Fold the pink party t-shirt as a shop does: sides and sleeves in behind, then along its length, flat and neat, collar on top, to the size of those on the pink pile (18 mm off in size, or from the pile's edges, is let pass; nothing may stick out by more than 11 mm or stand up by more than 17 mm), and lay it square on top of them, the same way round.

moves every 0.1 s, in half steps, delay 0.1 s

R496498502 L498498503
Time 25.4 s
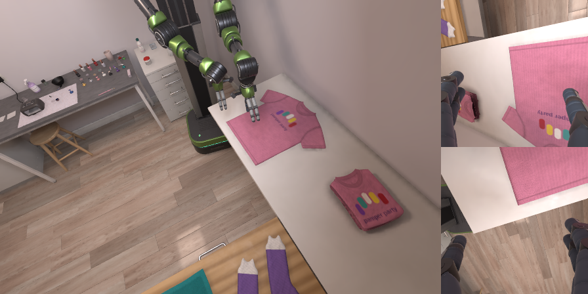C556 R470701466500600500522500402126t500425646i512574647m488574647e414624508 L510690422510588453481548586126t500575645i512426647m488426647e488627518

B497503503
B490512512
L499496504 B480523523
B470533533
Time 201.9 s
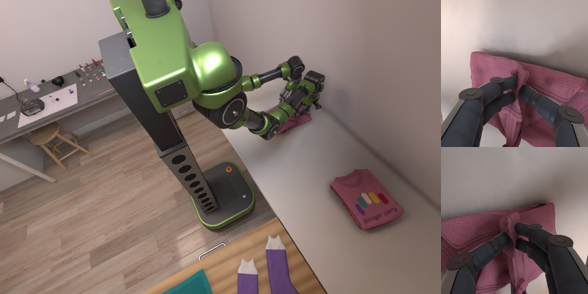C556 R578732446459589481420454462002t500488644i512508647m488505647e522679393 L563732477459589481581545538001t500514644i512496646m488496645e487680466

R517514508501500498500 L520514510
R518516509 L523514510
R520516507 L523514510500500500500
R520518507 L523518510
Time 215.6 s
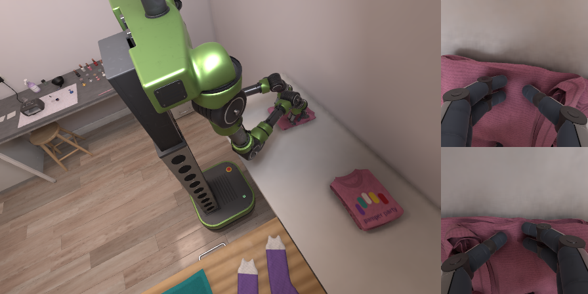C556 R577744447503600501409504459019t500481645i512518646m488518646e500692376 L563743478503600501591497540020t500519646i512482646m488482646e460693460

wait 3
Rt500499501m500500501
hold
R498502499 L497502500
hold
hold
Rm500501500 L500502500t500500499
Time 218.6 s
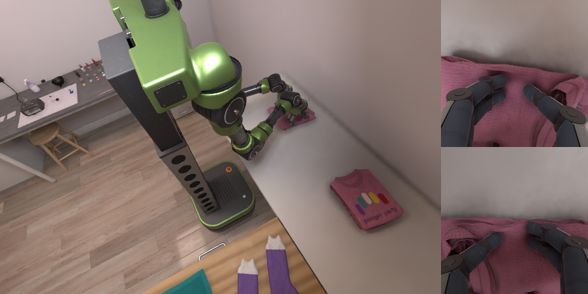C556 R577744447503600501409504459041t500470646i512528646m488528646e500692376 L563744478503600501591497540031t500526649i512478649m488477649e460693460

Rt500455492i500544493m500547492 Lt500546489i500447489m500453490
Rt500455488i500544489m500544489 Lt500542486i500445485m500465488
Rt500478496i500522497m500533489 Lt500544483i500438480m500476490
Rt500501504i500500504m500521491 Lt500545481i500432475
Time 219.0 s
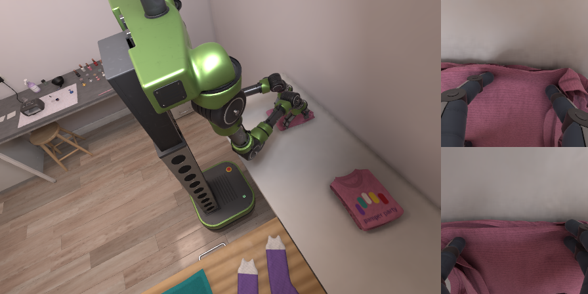C556 R577745447503600501409503459126t500420639i512579641m488579641e500692376 L563744478503600501592497540094t500553651i512464653m488421644e460693460

Rt500513509i500487508m500503500 L497510500501500498500t500544479i500427470m500508504
Rt500513507i500487507m500483511 L497510500t500545476i500423465m500515507
Rm500478513 Lt500547474m500515507
Rt500504502m500482510 Li500424465m500509503
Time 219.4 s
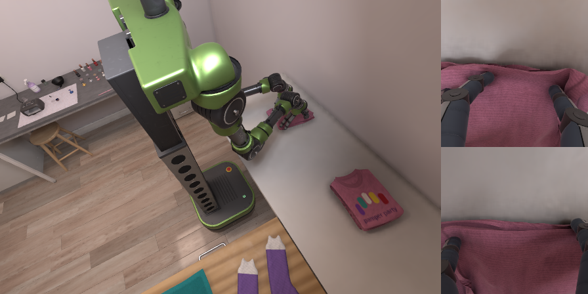C556 R577745447503600501409503459126t500420643i512580644m488596634e500692376 L563743478503600501592497540101t500557652i512464654m488414641e460692460

Rm500489505 Lm500505502
Rm500492504 Lm500504501
Rm500493503 Lm500503501
Rm500493502
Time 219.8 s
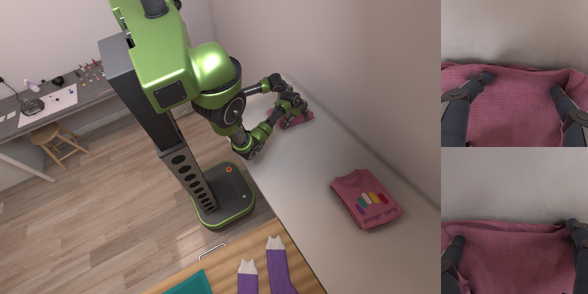C556 R577745447503600501409503459126t500425645i512575646m488577645e500692376 L563743478503600501592497540096t500558651i512463654m488426646e460692460

Rm500494502 Lm500501501
hold
hold
hold
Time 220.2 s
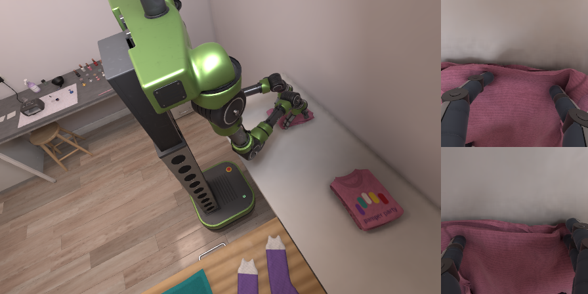C556 R577744447503600501409503459126t500425645i512575646m488573647e500692376 L564743478503600501592497540096t500558651i512463654m488426647e460692460

hold
hold
Lm500500499
Lm500499500
hold
hold
Rm500497501
Lm500501500
hold
hold
Rm500498501
Lm500500499
hold
hold
hold
Rt500501501
Lm500500501
hold
hold
Rt500501500m500498501
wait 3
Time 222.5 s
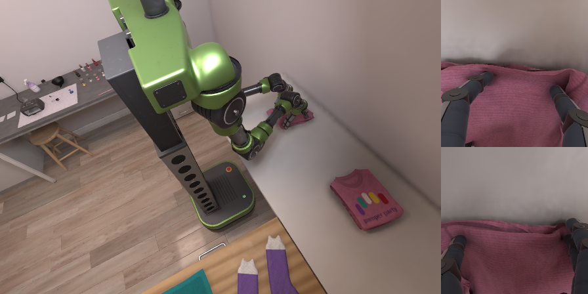C556 R577744447503600501409503459126t500426646i512575646m488574647e500692376 L563743478503600501592497540096t500558651i512463654m488426647e460692460

hold
Rt500500499
Rt500499499
hold
hold
hold
hold
Lm500500499
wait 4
Lm500500501
hold
hold
Rm500499500
hold
hold
hold
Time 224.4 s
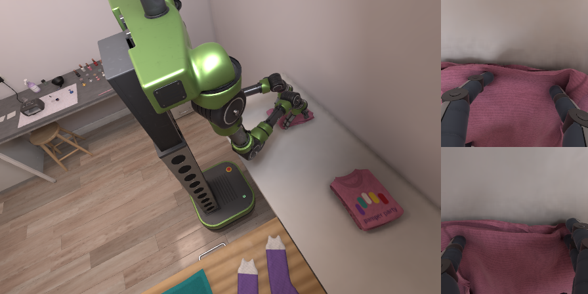C556 R577744447503600501409503459126t500425645i512575646m488574647e500692376 L563743478503600501592497540096t500558651i512463654m488426646e460692460

hold
hold
hold
hold
hold
Rm500498501
hold
hold
hold
hold
Lm500500499
hold
hold
hold
Lm500500501
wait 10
Lm500500499
hold
hold
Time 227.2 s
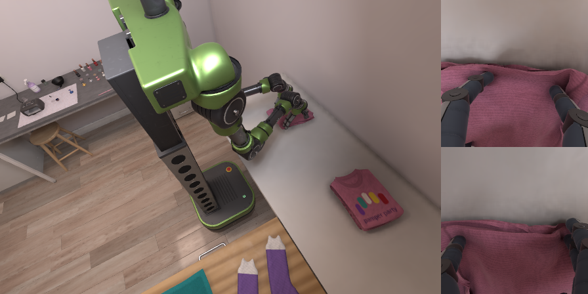C556 R577744447503600501409503459126t500425645i512575646m488574647e500692376 L563743478503600501592497540096t500558651i512463654m488426647e460692460

hold
hold
Lm500500501
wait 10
Lm500500499
hold
hold
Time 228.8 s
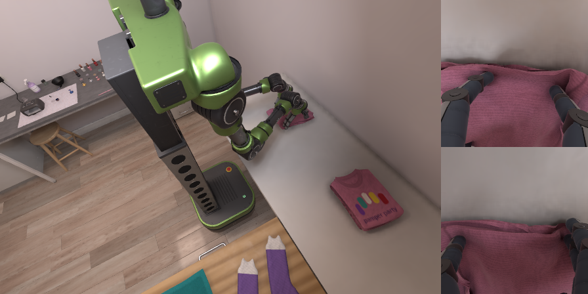C556 R577744447503600501409503459126t500425645i512575646m488574647e500692376 L563743478503600501592497540096t500558651i512463654m488426647e460692460

hold
hold
Lm500500501
hold
hold
Rm500499501
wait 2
Rm500498501
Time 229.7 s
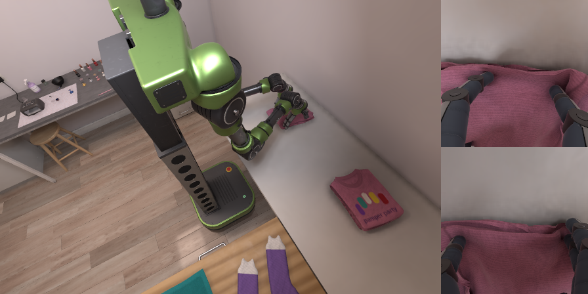C556 R577744447503600501409503459126t500425645i512575646m488574647e500692376 L563743478503600501592497540096t500558651i512463654m488426647e460692460

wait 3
Lm500500499
hold
L496510499500500500500
L497510500499500502500
L499508502498500503500
Rm500498500 L500506500496500505500m500500501
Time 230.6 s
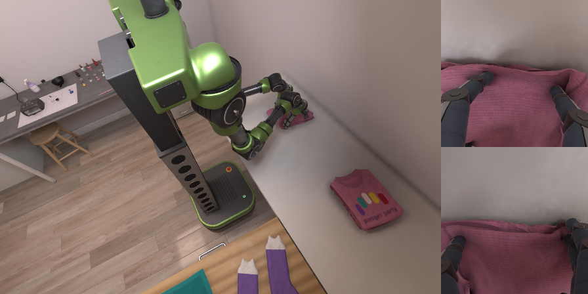C556 R577744447503600501409503459126t500425645i512575646m488574647e500692377 L564743478502600501592498540096t500558651i512463654m488426646e461692460

L500504500496498505500
L502504501496498505500
L502500501498500503500t500512492i500477482
L502496501t500482512i500521515m500501500
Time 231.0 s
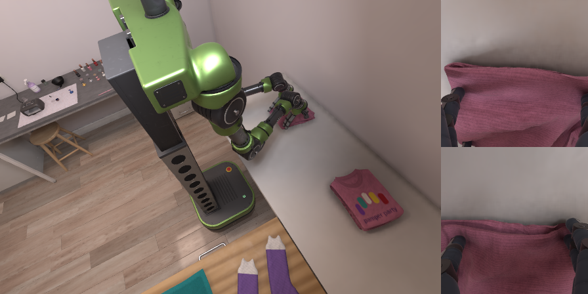C556 R577745447503600501409503459126t500425645i512575646m488574646e500692376 L564744478499600499591501540126t500594635i512403634m488425647e463692461

Rm500498501 Lt500476516i500531522
Lt500480512i500526516
Lt500489506i500513506
Lt500494503i500504500
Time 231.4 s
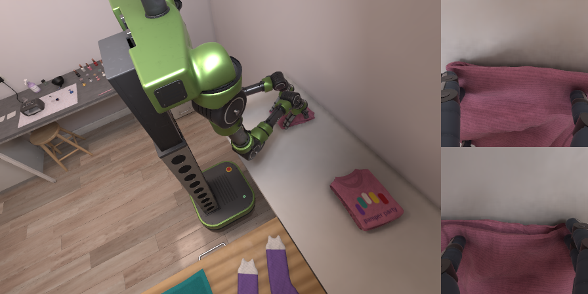C556 R577744447503600501409503459126t500425645i512575646m488574646e500692376 L564744478498600498592503540126t500583642i512418644m488426647e463691461

Lt500495502
Li500498497
hold
hold
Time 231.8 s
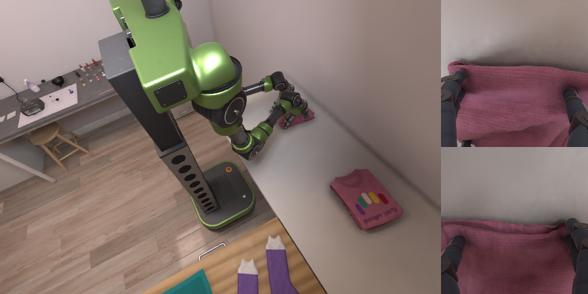C556 R577744447503600501409503459126t500425645i512575646m488574646e500692376 L564744478498600499592503540126t500575646i512428648m488426647e463691461

hold
hold
hold
Rm500498501 Lt500501500
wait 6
Lt500500499
hold
hold
hold
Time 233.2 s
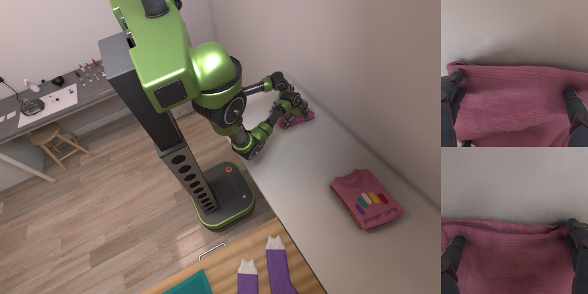C556 R577744447503600501409503459126t500425645i512575646m488574647e500692376 L564744478498600499592503540126t500575645i512426646m488426647e463691461

hold
R497492500 L498492499
R497484500500500500500 L498486499
R498472499500500503500 L498474499501498498500t500500501
R500462500499502504500 L498466499
